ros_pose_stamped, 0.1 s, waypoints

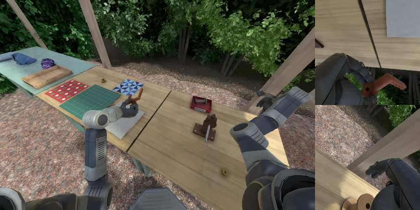R 529 -692 128, -3 -6 -100, 83 -56 1, 89, tips 15 -6 124, 24 98 126, 6 99 125, -10 41 66, -21 40 60. L 552 117 225, 98 -19 0, 10 53 84, 19, tips 14 -29 124, 23 -62 125, 6 -64 125, -10 -43 56, -22 -42 51. Base. Camera 115 -6 637, 70 -4 -71, -5 -100 0
right_pose: {position: {x: 0.5291, y: -0.6920, z: 0.1280}, orientation: {x: 0.884, y: 0.467, z: -0.027, w: 0.022}}
right_gripper: {position: 0.0892}
right_thumb: {thumb_x: 0.0148, thumb_y: -0.0055, thumb_z: 0.1239}
right_index: {index_x: 0.0236, index_y: 0.0981, index_z: 0.1258}
right_middle: {middle_x: 0.0062, middle_y: 0.0991, middle_z: 0.1251}
right_ring: {ring_x: -0.0099, ring_y: 0.0407, ring_z: 0.0664}
right_little: {little_x: -0.0211, little_y: 0.0395, little_z: 0.0595}
left_pose: {position: {x: 0.5518, y: 0.1165, z: 0.2250}, orientation: {x: 0.395, y: 0.586, z: 0.278, w: 0.651}}
left_gripper: {position: 0.0189}
left_thumb: {thumb_x: 0.0136, thumb_y: -0.0290, thumb_z: 0.1245}
left_index: {index_x: 0.0234, index_y: -0.0616, index_z: 0.1249}
left_middle: {middle_x: 0.0062, middle_y: -0.0642, middle_z: 0.1252}
left_ring: {ring_x: -0.0104, ring_y: -0.0434, ring_z: 0.0557}
left_little: {little_x: -0.0220, little_y: -0.0416, little_z: 0.0509}
base: {forward: 0.0000, left: 0.0000, turn_left: 0.000}

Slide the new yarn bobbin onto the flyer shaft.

right_pose: {position: {x: 0.5111, y: -0.7197, z: 0.1255}, orientation: {x: 0.894, y: 0.448, z: -0.005, w: 0.008}}
right_gripper: {position: 0.0893}
right_thumb: {thumb_x: 0.0151, thumb_y: -0.0061, thumb_z: 0.1247}
right_index: {index_x: 0.0236, index_y: 0.0983, index_z: 0.1257}
right_middle: {middle_x: 0.0060, middle_y: 0.0993, middle_z: 0.1258}
right_little: {little_x: -0.0218, little_y: 0.0396, little_z: 0.0591}
left_pose: {position: {x: 0.5519, y: 0.1172, z: 0.2250}, orientation: {x: 0.394, y: 0.586, z: 0.278, w: 0.651}}
left_gripper: {position: 0.0044}
left_thumb: {thumb_x: 0.0143, thumb_y: -0.0439, thumb_z: 0.1205}
left_index: {index_x: 0.0229, index_y: -0.0558, index_z: 0.1229}
left_middle: {middle_x: 0.0063, middle_y: -0.0553, middle_z: 0.1223}
left_ring: {ring_x: -0.0106, ring_y: -0.0437, ring_z: 0.0554}
left_little: {little_x: -0.0212, little_y: -0.0408, little_z: 0.0528}
base: {forward: -0.0009, left: -0.0005, turn_left: 0.000}
